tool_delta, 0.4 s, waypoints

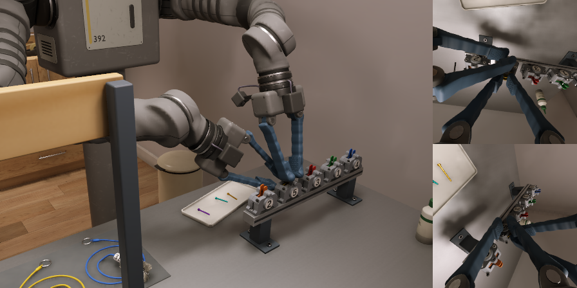R 123 373 704, 78 58 26, 52 -82 26, 10. L 153 348 680, 22 94 -27, 78 0 63, 8. Camera 477, 1 39 92, 100 -3 0

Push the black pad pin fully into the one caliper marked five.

R518497494500499501506 L499500495500500500508
